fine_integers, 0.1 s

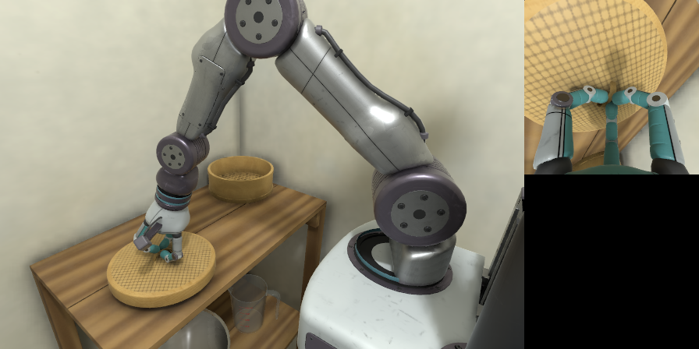R 444 151 48, 29 11 -95, 96 -9 28, 6, tips 0 -12 111, 7 4 110, -7 4 109. Camera 3 417 429, 55 -73 -41, -79 -61 2
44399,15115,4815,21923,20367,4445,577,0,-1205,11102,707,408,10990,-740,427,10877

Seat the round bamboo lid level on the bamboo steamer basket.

44384,15128,7179,21916,20354,4455,0,0,-480,10656,56,37,10488,-300,162,10561
